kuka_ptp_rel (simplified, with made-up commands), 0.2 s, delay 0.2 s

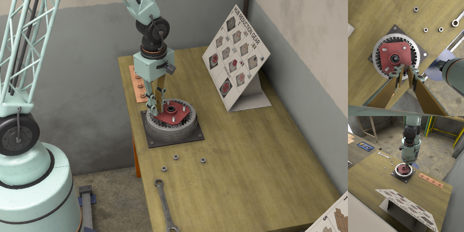R joints 69 21 135 0 24 78, 210 -472 896, 0 0 -100, -53 85 0, 16. Torso joints 29. Camera -1043 -289 1938, 74 -15 -65, -21 -98 -1

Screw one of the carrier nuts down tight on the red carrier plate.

PTP_REL {A1 -0.02, A2 0.00, A3 0.00, A4 -0.01, A5 -0.01, A6 -0.07}
GRIP(31.1)
